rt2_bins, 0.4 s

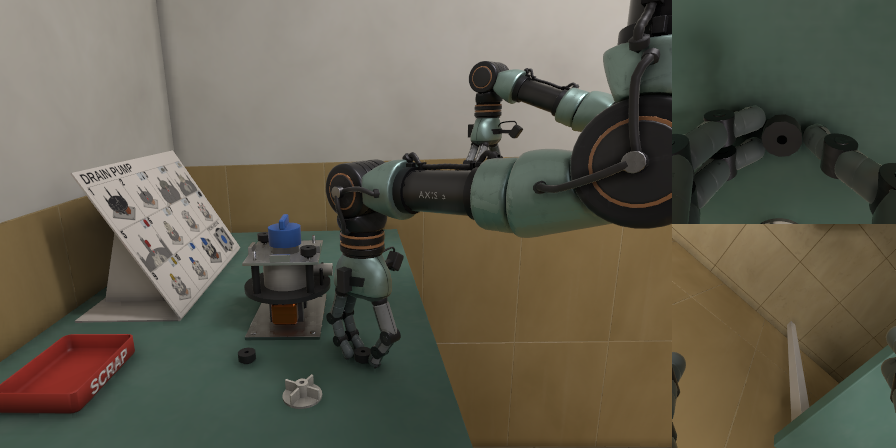R 494 -285 175, 0 0 -100, 0 100 0, 126, tips 0 -75 146, 12 74 147, -12 74 147. L 366 280 17, 0 0 -100, -100 2 0, 24, tips 0 21 145, 12 -20 146, -12 -20 146. Base. Camera -32 699 349, 71 -66 -24, -69 -72 -3

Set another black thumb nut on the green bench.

0 128 128 128 128 128 128 0 128 128 128 128 128 128 128 128 128 129 127 149 128 128 128 202 128 128 128 128 128 128 128 128 128 128 128 128
